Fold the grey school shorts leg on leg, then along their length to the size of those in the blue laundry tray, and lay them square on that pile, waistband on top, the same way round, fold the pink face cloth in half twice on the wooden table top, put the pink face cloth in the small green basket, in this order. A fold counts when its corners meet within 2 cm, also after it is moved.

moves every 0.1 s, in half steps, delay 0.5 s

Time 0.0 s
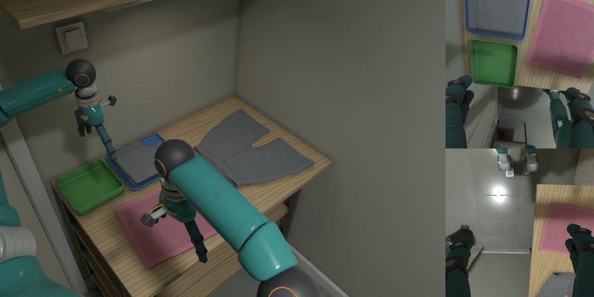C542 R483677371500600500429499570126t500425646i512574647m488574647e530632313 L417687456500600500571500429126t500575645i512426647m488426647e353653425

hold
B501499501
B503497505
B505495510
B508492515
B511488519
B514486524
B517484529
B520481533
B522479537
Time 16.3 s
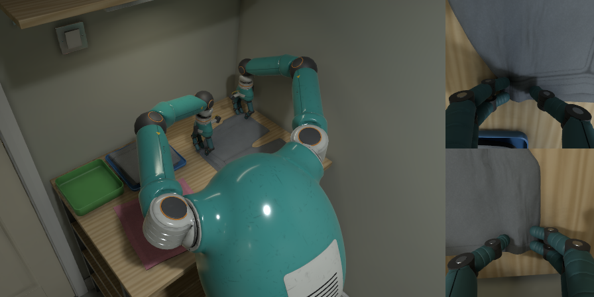C542 R533752584500600501437499578025t500479646i512521647m488520646e577665531 L493752523500600500562500422025t500521646i512479647m488480647e455676461

R507508495t500505500i500495500m500495500 L504506495t500495500i500505500m500505500
R505508497t500505500i500495500m500495500 Lt500495500i500505500m500505500
Rt500505500i500495500m500496500 Lt500495500i500505500m500505500
Rt500505500i500495500m500496500 L500508500t500495500i500506500m500505500
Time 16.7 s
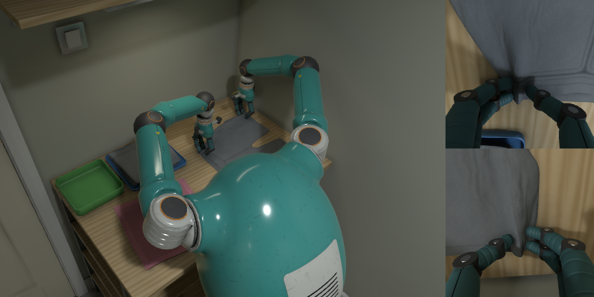C542 R534752583500600500437500578014t500484646i512516646m488515646e578664531 L494752523500600500562500422014t500516646i512484647m488485647e455675461

Rt500505500i500495500m500496500 Lt500496500i500506500m500506500
Rt500500499i500495500m500495500 Lt500499499i500507499m500507499
R503508501i500494500m500495500 Li500508499m500503499
Rt500500499i500493499m500494499 L499508498t500496498i500504498m500504498
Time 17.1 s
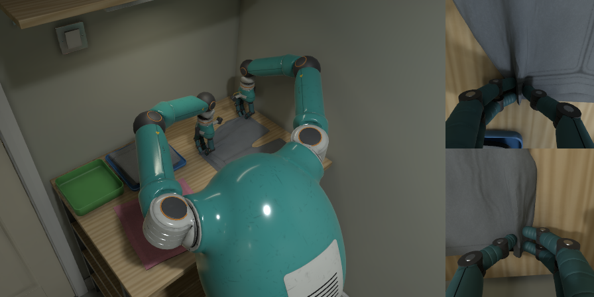C542 R535752583500600500437500578004t500489646i512511647m488510646e579664531 L494752522500600501562500422006t500511646i512488647m488489647e455675461

Rt500501500i500493500m500494500 Lt500486495i500509496m500510496
R504508499t500504498i500496498m500496498 Lt500477489i500515492m500516492
Rt500514494i500489495m500489495 Lt500472485i500520489m500521489
Rt500524488i500483490m500483490 Lt500474485
R504502499t500525487i500481490m500481490 L500504500
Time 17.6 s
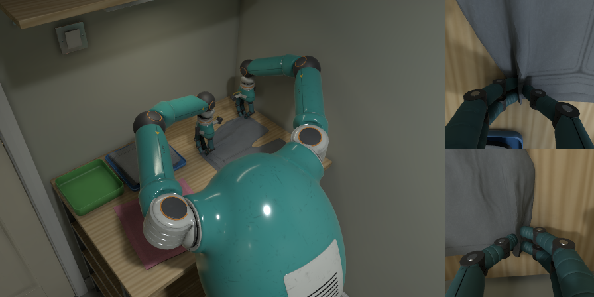C542 R535752583500600501437499578001t500488646i512507647m488506647e579664531 L494752522500600501562500422004t500513646i512492648m488491647e455675461

R504492499t500524487 L500498500500498500500
R503482498500498500500 L501492497500496500500
R502472496500494500500 L501486497500494500500
R504468495500494500500 L502482496498494501500m500520490
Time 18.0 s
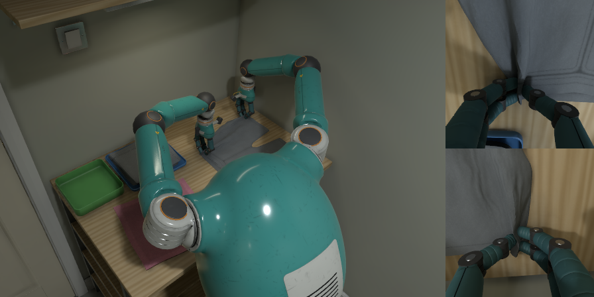C542 R535752583500600500437499578000t500489645i512504647m488504647e579664531 L494752522500600501562500422002t500510646i512491647m488492647e454675461

R505466494500496500500 L502480496498494501500
R504464492500494500500 L504480495500494500500
R505464489499494498500 L505480494500494500500
R508466487499494498500 L507482493499494498500
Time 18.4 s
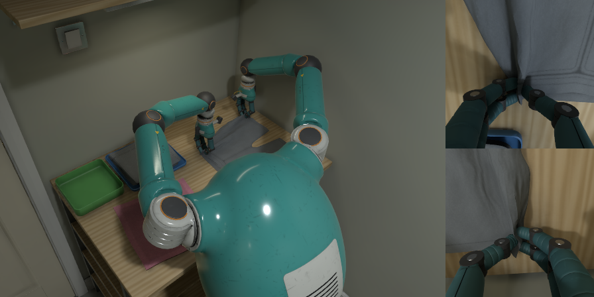C542 R535751582500600500437500578000t500490645i512503646m488504646e581663530 L494751522500600501563500423001t500510646i512491647m488492647e454674461

R510468486498494501500 L507482493499494498500
R510468486498494501500e518482490 L509482492500494500500
R509472484500494500500e516480489 L509484492500494500500
R510476483500494500500e520488491 L508486490500494500500i500520490
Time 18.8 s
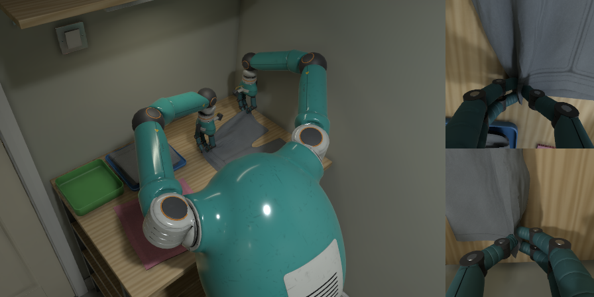C542 R536742581500600500433500574000t500490645i512503646m488504646e585658529 L495746521500600500567501426001t500510646i512491647m488492647e454670460

R510478483499494498500e520496494 L509486492500494500500
R510484486499496498500e521498492 L509490492498496501500
R506486488500496500500e518500495 L507492493498496501500
R505492494e513506498
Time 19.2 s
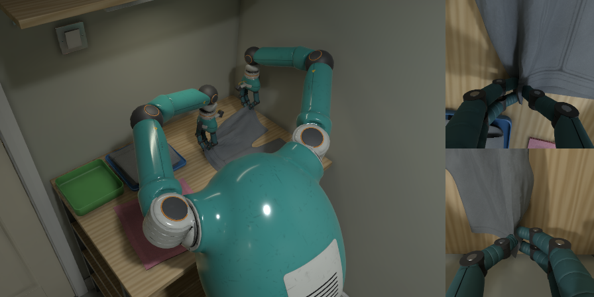C542 R538735577500600500429500571000t500490645i512503646m488504646e589654526 L497742519500600500571500429001t500510646i512491647m488492647e453668460

Re504504499
R500500500
hold
hold
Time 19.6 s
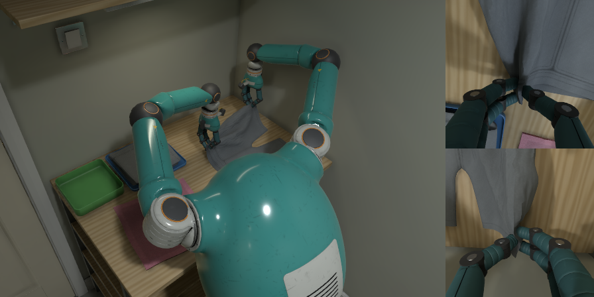C542 R540730574500600500427500568000t500490645i512503646m488504646e594654525 L499739517500600500573500432001t500510646i512491647m488492647e454665459

hold
L500500500
B499502497
B496507490
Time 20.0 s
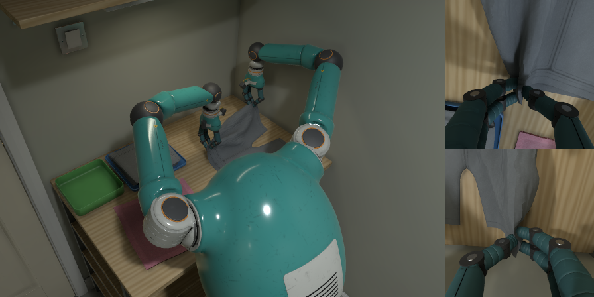C542 R541729574500600500426500568000t500490645i512503646m488504646e595654525 L499739517500600500574500433001t500510646i512491647m488492647e454665459

B492515479
L499498496 B488522469
B485528461
B483531456
B483532454
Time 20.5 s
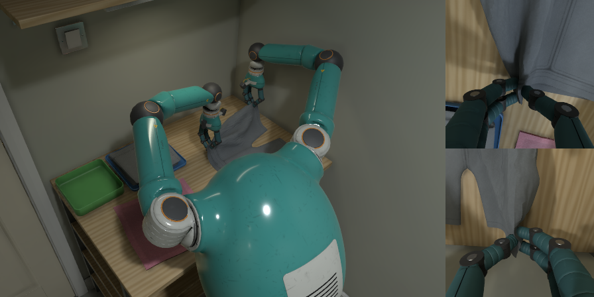C542 R543730573500600500427501569000t500490645i512503646m488504646e595654523 L500739516499600499573500432001t500510646i512491647m488492647e454665459

B484531455
B485529458
B487525465
B490518474
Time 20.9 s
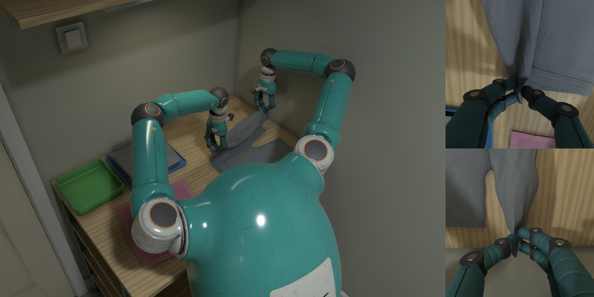C542 R556729559500600500435500576000t500490645i512503646m488504646e603654503 L507739508499600500565500424001t500510646i512491647m488492647e455665456

B494510484
hold
Lt500475486
hold
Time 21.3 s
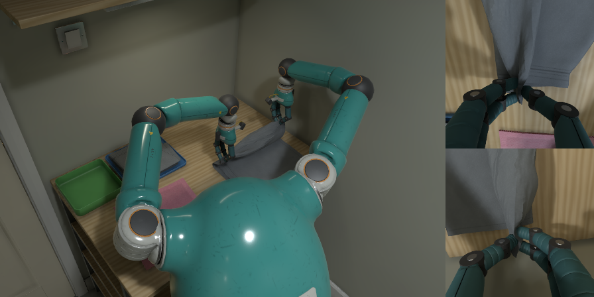C542 R569729542500600500446500584000t500490645i512503646m488504646e609654481 L514739497499600500555500416001t500509646i512491647m488492647e456665453

hold
hold
hold
hold
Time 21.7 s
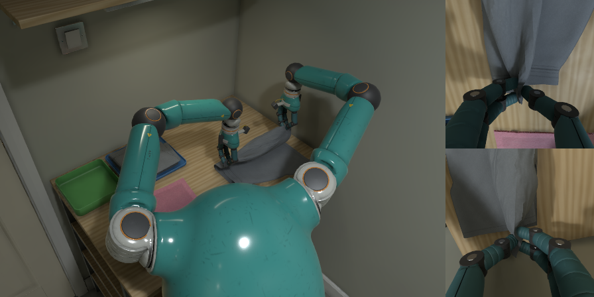C542 R572729538500600500448500585000t500490645i512503646m488504646e610654476 L516739495499600500552500415001t500509645i512491647m488492647e457665453

R504502495504500502500 L502500499504500502500
R508502487508498504500 L502500496508498504500
R513502484510498508500 L504500495510498508500
R514504481511498509500 L504502495511498509500
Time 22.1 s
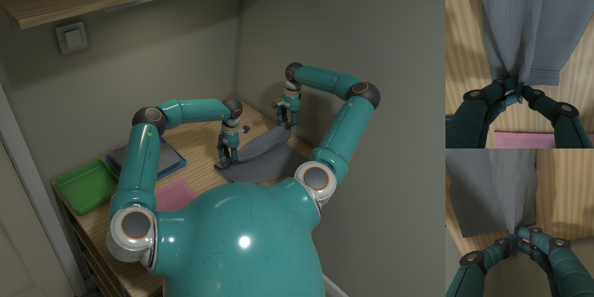C542 R572729538500600500448500585000t500490645i512503646m488504646e610654476 L516739495499600500552500415001t500509646i512491647m488492647e457665453

R515506480514498510500 L504504495514498510500
R514508478515496511500 L504504495517498510500
R516510477516496513500 L504504492517498510500
R517512476516498513500 L504506492516498513500
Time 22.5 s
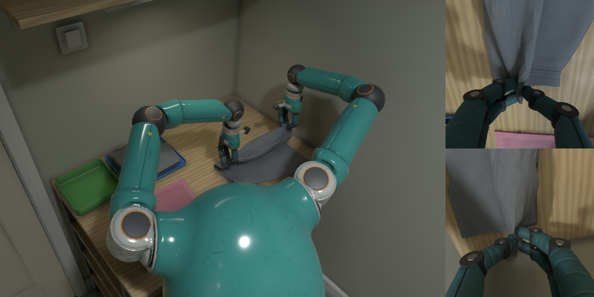C542 R573730536497600505447495585000t500490645i512503646m488504646e615655472 L516739495496600505553506415001t500509645i512491647m488492647e457663452

R517514476519498514500 L504506492517496515500
R517516476519496514500 L504506492519496514500
R516518477519496514500 L506508491519496514500
R516520477519496514500 L504508492519496514500
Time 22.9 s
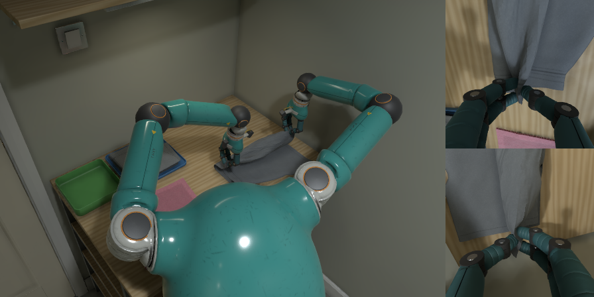C542 R577732532489598516446480582000t500490645i512503646m488504646e626657463 L517740494488598516553520418001t500509645i512491647m488492647e460660451

R514520478519496514500 L505510494519496514500
R512520479519496514500 L505510494519498514500
R514524481517496515500 L504510492519498514500
R512524482517496515500 L504508492518496512500
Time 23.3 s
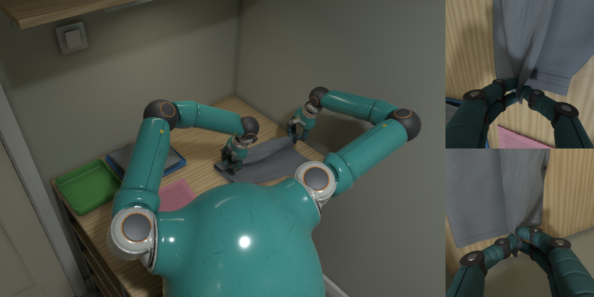C542 R580735527478593530447463577000t500490645i512503646m488504647e636662451 L517742493477593529553537424000t500509645i512491647m488492647e467656450

R510522486518496512500 L503510493518496512500
R508520487517496510500e508500473 L504510495515498511500
R509522489514498510500e505496479 L502510496514498510500
R508520490511498509500e503496486 L502508496513498508500
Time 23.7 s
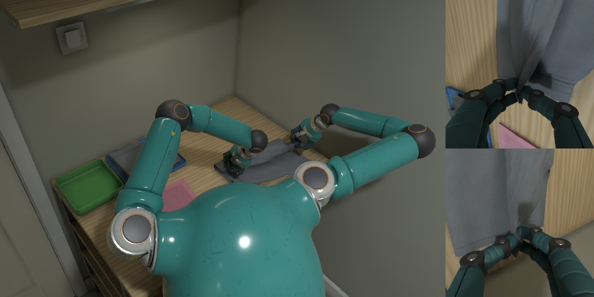C542 R583739523468585542450447569000t500491645i512503646m488504647e642666440 L518744491468585542550553431000t500509645i512491647m488492647e476655448

R504516492510498508500 L502508496510498508500e532506490
R504512495509498506500 L501506497509498506500
R502508496 L501502497505498504500
R502504499501500502500
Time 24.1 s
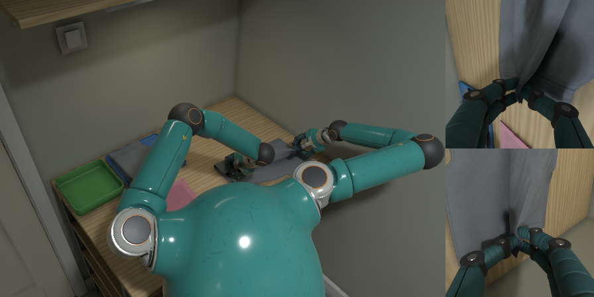C542 R585744520460576551453435560000t500491645i512503647m488504647e644667433 L519746491460576551547565440000t500509645i512491647m488492647e484657446

hold
hold
hold
hold
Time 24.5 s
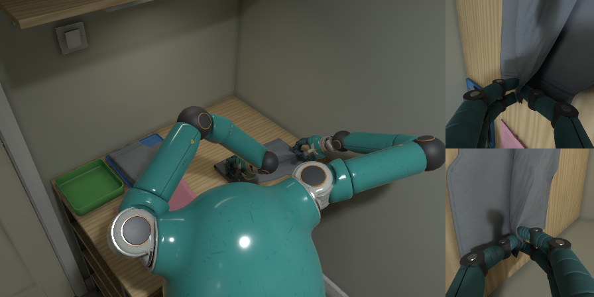C542 R585747519456571555456430555000t500491645i512503647m488504647e644666432 L519747490456571555544571445000t500508645i512491647m488492647e489657444

R494494509 L498500504
R487486516 L495496506
R483482521 L492494510
R479478526 L492492510
R477476530502500499500 L492490513
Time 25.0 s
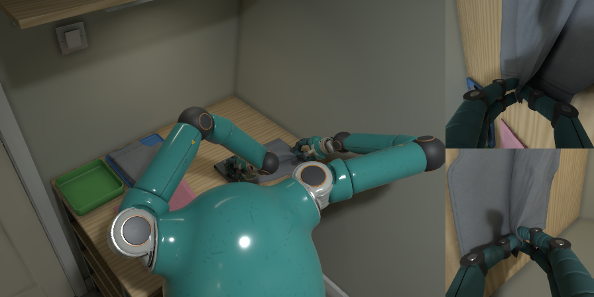C542 R585747519456571555456429556000t500491645i512503647m488504647e644666432 L519747490456571555544571445000t500508645i512491647m488492647e489657444

R475472534 L490490514
R473470535 L490490514
R472468537 L490488514
R472468537 L491488516
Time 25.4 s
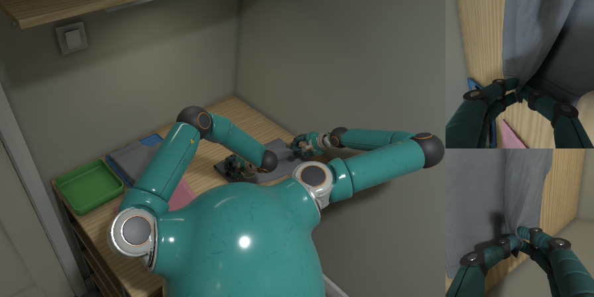C542 R582743523456571555456429556000t500491645i512503647m488504647e643666436 L518745492456571555544571445000t500508645i512491647m488492647e487657444

R473466538 L490488517
R473466535 L489488515
R475468534 L490490514
R476468532 L490490514
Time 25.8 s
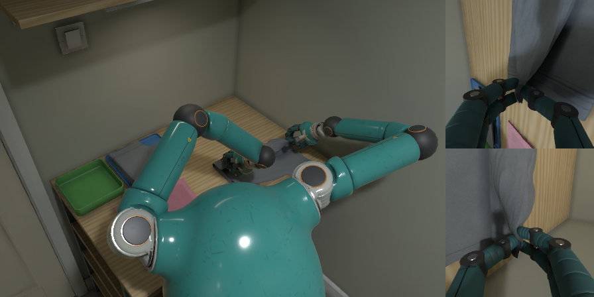C542 R576737531456571555456429555000t500491645i512503647m488504647e640664442 L516743495456571555544571445000t500508645i512491647m488492647e485656445

R477470530 L491490511
R481472528 L491492511
R482474523 L492492510
R484478519 L493494507
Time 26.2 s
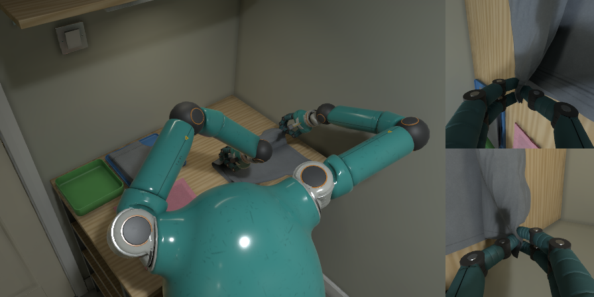C542 R571730538456571555456429555000t500491645i512503647m488504647e638663448 L514741498456571555544571445000t500508645i512491647m488492647e483655445

R489484515 L496494505
R494490509 L498498504
hold
hold
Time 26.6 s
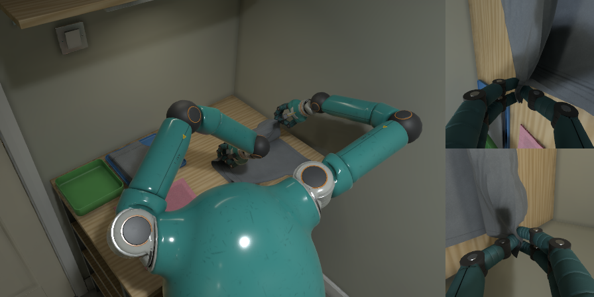C542 R566724544456571555456429555000t500491645i512503647m488504647e634662453 L512739501456571555544571445000t500508645i512491647m488492647e481654446

hold
hold
hold
hold
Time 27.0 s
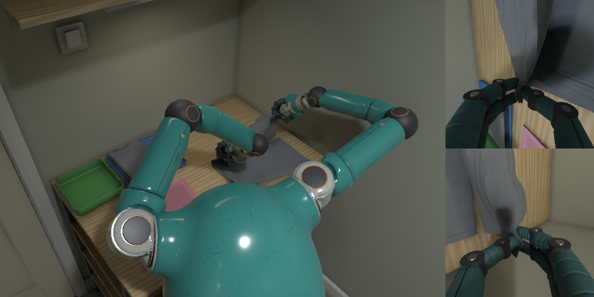C542 R564721547456571555456429555000t500491645i512503647m488504647e632661456 L511738502456571555544571445000t500508645i512491647m488492647e480653446

hold
R502502496 L502500496
R506502491 L505500494
R511504488 L507502493
R513506486 L506502491
R513508484 L506502491
R515510483 L508504490
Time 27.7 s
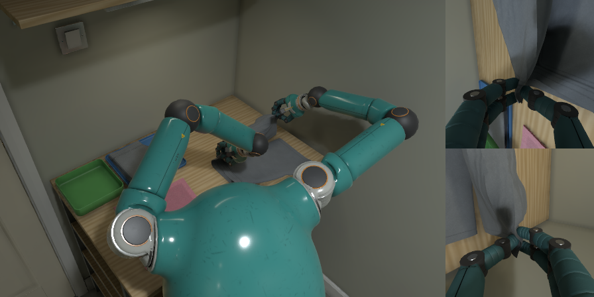C542 R564721547456571555456429555000t500491645i512503647m488504647e632661456 L511738502456571555544571445000t500508645i512491647m488492647e480653446

R517514479 L509506489
R518518477 L509506489
R518522477 L509506489
R520524476 L509508489500502500500
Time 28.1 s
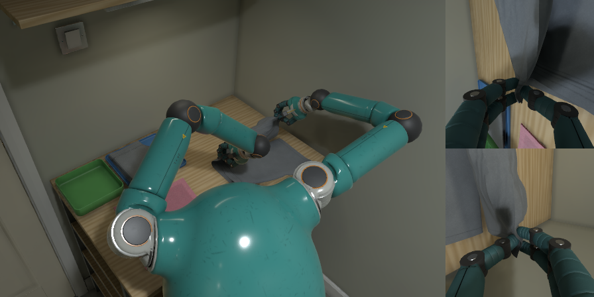C542 R566722543456571555456429555000t500491645i512503647m488504647e635662452 L512738500456571555544571445000t500508645i512491647m488492647e482653445

R519528475 L509508489
R521530474e515512475 L506508488
R522530475 L506510488
R521532474 L508512490
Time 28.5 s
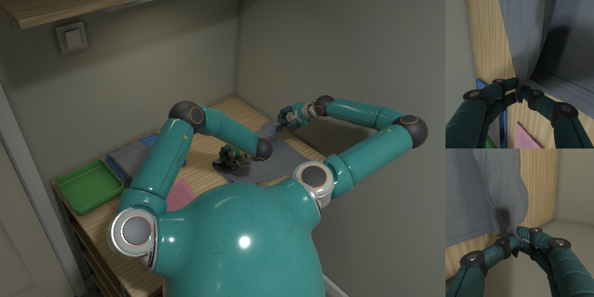C542 R570726539456571555456429555000t500491645i512503647m488504647e637663448 L514740497456571555544571445000t500508645i512491647m488492647e483654445

R521534474 L508512490
R519534475 L508510490
R520532476 L508510490
R518530477 L506510491
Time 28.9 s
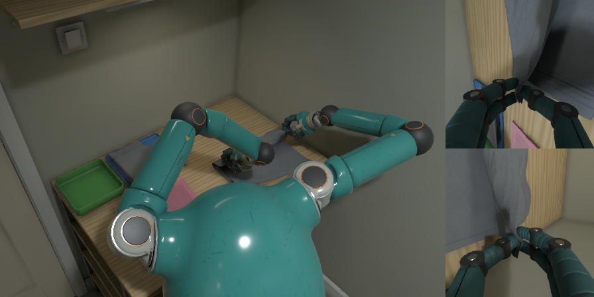C542 R575732533456570556456429555000t500491645i512503647m488504647e640665443 L516742495456571555544571444000t500508645i512491647m488492647e485655445

R517528479 L504510492
R515526480 L504510492
R513520484 L504508495
R511516488 L502506496
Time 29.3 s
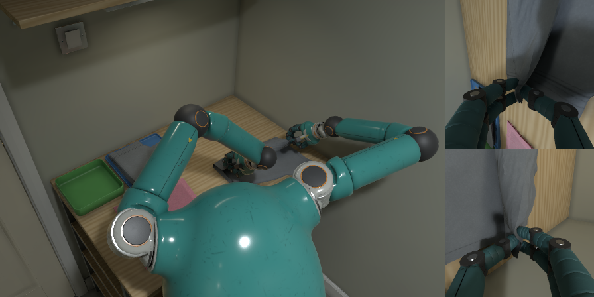C542 R579740528456571556456429555000t500491645i512503647m488504647e642666439 L518744493456571555544571444000t500508645i512491647m488492647e487656445

R505510494
hold
R500500500 L500500500
hold
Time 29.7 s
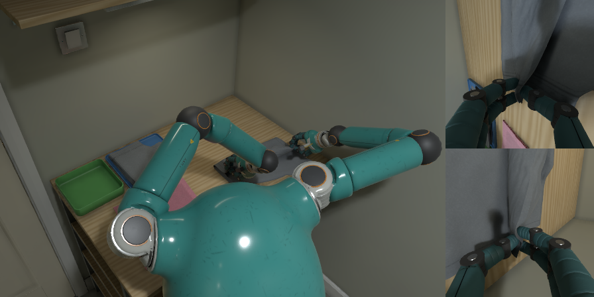C542 R582745524456571556456429555000t500491645i512503647m488504647e642666437 L519746491456571555544571444000t500508645i512491647m488492647e488657445

hold
R502500499 L502500499
R505500497 L503500498
R507500495 L503500498501498502500
R507498495 L503498498
R503500498498500501500
hold
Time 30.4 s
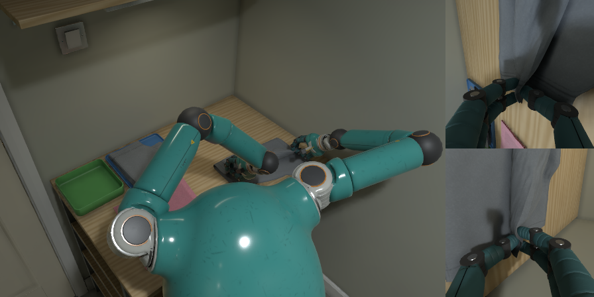C542 R584747523456571555456429555000t500491645i512503647m488504647e643666436 L519747491456571555544571444000t500508645i512491647m488492647e488658444

R501500502
hold
hold
Ri500482490m500482490
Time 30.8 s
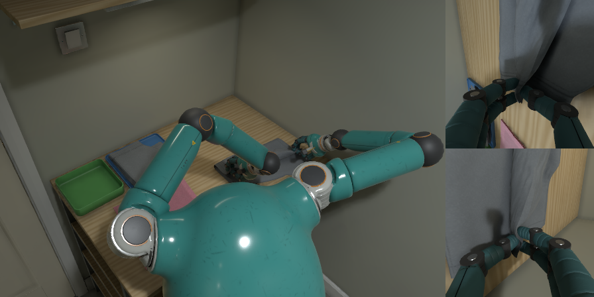C542 R585747522456571555456429555000t500491645i512503647m488504647e643666435 L520747490455570555544571445000t500508645i512491647m488492647e489658444

Rt500515492i500490494m500490494 Lt500485492i500513494m500513494
R500498500t500500498i500505498m500505498 Lt500501498i500499498m500498498
Rt500489500i500516500m500516500 Lt500512500i500489500m500489500
Rt500486501i500517500m500517500 Lt500514501i500487500m500487500
